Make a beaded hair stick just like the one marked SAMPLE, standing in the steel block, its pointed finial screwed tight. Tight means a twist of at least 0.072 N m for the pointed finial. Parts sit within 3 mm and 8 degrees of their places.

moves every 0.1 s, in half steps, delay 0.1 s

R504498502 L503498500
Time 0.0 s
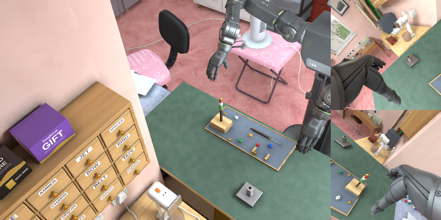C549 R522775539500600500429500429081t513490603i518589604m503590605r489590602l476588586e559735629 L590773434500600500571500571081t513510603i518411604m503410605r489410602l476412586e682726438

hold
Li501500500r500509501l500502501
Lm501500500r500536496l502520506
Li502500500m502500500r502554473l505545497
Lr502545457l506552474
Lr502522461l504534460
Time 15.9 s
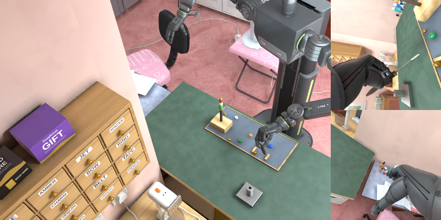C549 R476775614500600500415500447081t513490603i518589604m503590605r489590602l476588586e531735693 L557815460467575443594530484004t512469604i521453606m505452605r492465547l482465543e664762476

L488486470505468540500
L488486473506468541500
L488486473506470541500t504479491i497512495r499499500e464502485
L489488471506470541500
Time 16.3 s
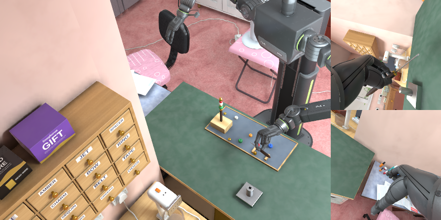C549 R476775614500600500415500447081t513490603i518589604m503590605r489590602l476588586e531735693 L555813455462569438586550503004t512469604i521453606m505452605r492465547l482465543e660763475

L488488470506470541500
L489490471507472540500
L493492481505480528500
hold
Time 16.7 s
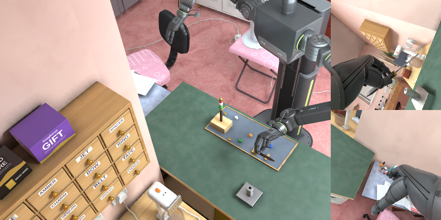C549 R476775614500600500415500447081t513490603i518589604m503590605r489590602l476588586e531735693 L552811449457562434570568519004t513469604i520453606m505452605r491464547l482465543e654764473

hold
hold
hold
hold
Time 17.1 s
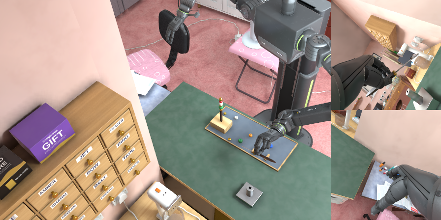C549 R476775614500600500415500447081t513490603i518589604m503590605r489590602l476588586e531735693 L552810448456560433565573523004t513469604i520453606m505452605r491464547l482465543e652764472

L496496490502492514500
L493494481506484527500
L489492474509478538500
L489492471510476543500
L488492473511476544500
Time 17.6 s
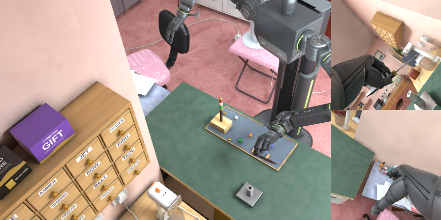C549 R476775614500600500415500447081t513490603i518589604m503590605r489590602l476588586e531735693 L551810446454557432554579530004t513469604i520453606m505452605r491464547l482465543e649766471

L491492473511476544500
L492492474511478544500e463536499
L491494476511478544500e472544502
L491494476513480546500e480562508
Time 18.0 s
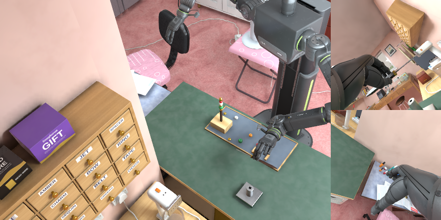C549 R476775614500600500415500447081t513490603i518589604m503590605r489590602l476588586e531735693 L548808441450550429528587541004t513469604i520453606m505452605r491464547l482465543e642769470

L489494474513480546500e487576515
L492496474513482546500e490584521
L495498474513482546500e491586525
L495498474514484547500e487580526
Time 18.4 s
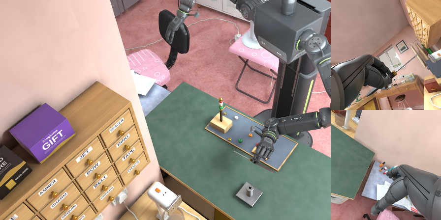C549 R476775614500600500415500447081t513490603i518589604m503590605r489590602l476588586e531735693 L546807436446542427501587550004t513469604i520453606m505452605r491464547l482465543e639780472

L495498474514486547500e482574528
L494498476516486546500e478568529
L494498479516488546500e474564530
L495498480517488547500e472562532
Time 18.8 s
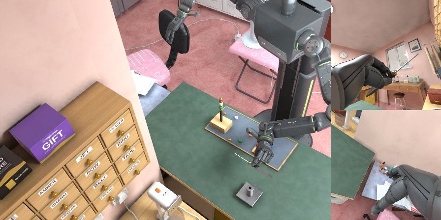C549 R476775614500600500415500447081t513490603i518589604m503590605r489590602l476588586e531735693 L544807432442534426474578557004t513469604i520453606m505452605r491464547l482465543e637793477

L495500480517490547500e471562536
L496500482517490547500e469562540
L496502482517492547500e466562543
L495502483517492547500e466560546
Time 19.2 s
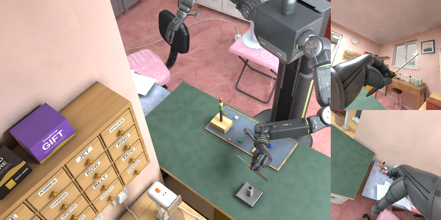C549 R476775614500600500415500447081t513490603i518589604m503590605r489590602l476588586e531735693 L543807428438526426452562562004t513469604i520453606m505452605r491464547l482465543e633803483

L495502483517494547500e463558548
L496504484519494546500e460554551
L498504486519496546500e460550554
L499504487520496547500e459548555
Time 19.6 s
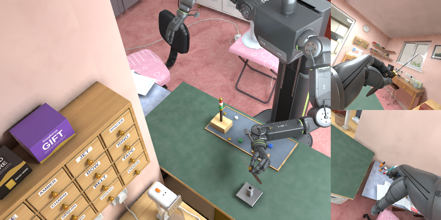C549 R476775614500600500415500447081t513490603i518589604m503590605r489590602l476588586e531735693 L541807425435517426436540566004t513469604i520453606m505452605r491464547l482465543e627812490

L497506489520498547500e456544555
L499506490520498544500e459536550
L500508492519500540500e468524539
L500506494513500532500
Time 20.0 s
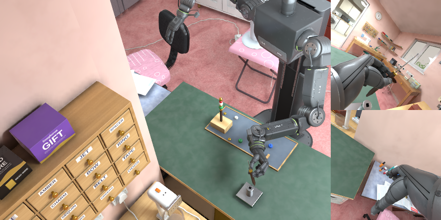C549 R476775614500600500415500447081t513490603i518589604m503590605r489590602l476588586e531735693 L540808423432508427428513568004t513469604i520453606m505452605r491464547l482465543e621820499

L502504496508500523500
L501502499505500514500
Le490506510
hold
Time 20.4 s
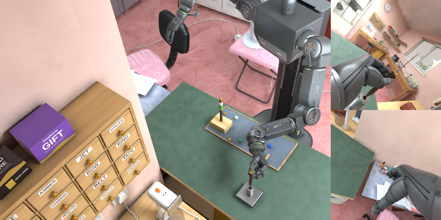C549 R476775614500600500415500447081t513490603i518589604m503590605r489590602l476588586e531735693 L540809422432503427427498568004t513469604i520453606m505452605r491464547l482465543e618822502

L503498500501500501500e487508515
Le490506512
hold
hold
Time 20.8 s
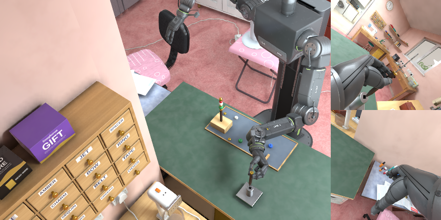C549 R476775614500600500415500447081t513490603i518589604m503590605r489590602l476588586e531735693 L540808422431503427427496569004t513469604i520453606m505452605r491464547l482465543e617823505

hold
L500502500499498499500
L500506500497494500500
L500510497496492498500
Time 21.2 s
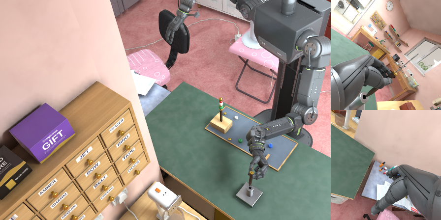C549 R476775614500600500415500447081t513490603i518589604m503590605r489590602l476588586e531735693 L540809422432503427427496568004t513469604i520453606m505452605r491464547l482465543e617823505

L500510497496490498500
L501516499499492499500
L501520499
L503524500
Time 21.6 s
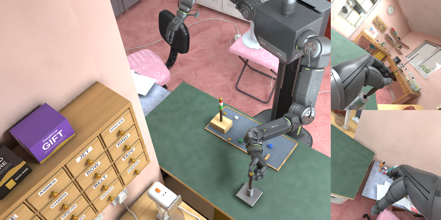C549 R475775614500600500415500447081t513490603i518589604m503590605r489590602l476588586e531735693 L540811422436502424424498564004t513469604i520453606m505452605r491464547l482465543e614823506

L503524500t503479492
L503524500
L503524500
L503524500
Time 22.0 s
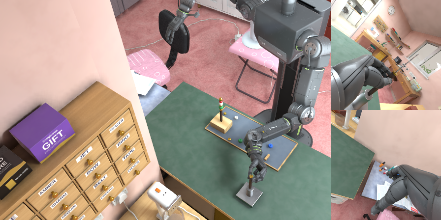C549 R476775614500600500415500447081t513490603i518589604m503590605r489590602l476588586e531735693 L540815422436502423423498564004t512469605i520453606m505452605r491464547l482465543e614823506

L501530501
L501536501e490504512
L503542500e471514539
L501538499e456518558
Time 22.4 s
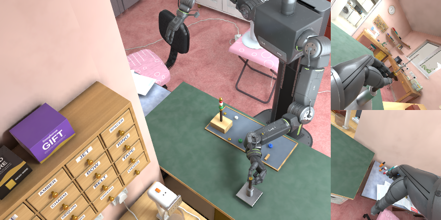C549 R476775614500600500415500447081t513490603i518589604m503590605r489590602l476588586e531735693 L540820422436502423423498564004t512469605i520453606m505452605r491464547l482465543e613824507

L503534500e450516564
L503524503e462510547
hold
hold
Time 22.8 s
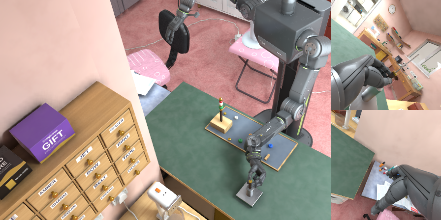C549 R475775615500600500415500447081t513490603i518589604m503590605r489590602l476588586e531735693 L540826422436502423423498564004t512469605i520453606m505452605r491464547l482465543e607826517

hold
hold
Lt502484494i498509497m499507497
Lt500494498i499503499m500503499
L501500499t500501500i500499500m500499500
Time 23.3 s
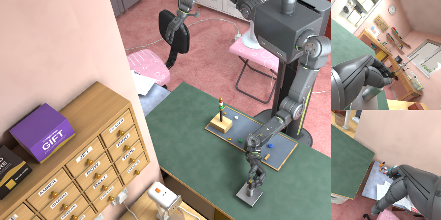C549 R476775615500600500415500447081t513490603i518589604m503590605r489590602l476588586e531735693 L540826422436502423423498564004t513469605i520453606m505452605r491464547l482465543e606827518

Lt500501500i500499500m500499500
Lt500502500i500498500m500498500
Lt500502500i500498500m500498500
L503498500t500506499i500495499m500495499r500501501l500500501
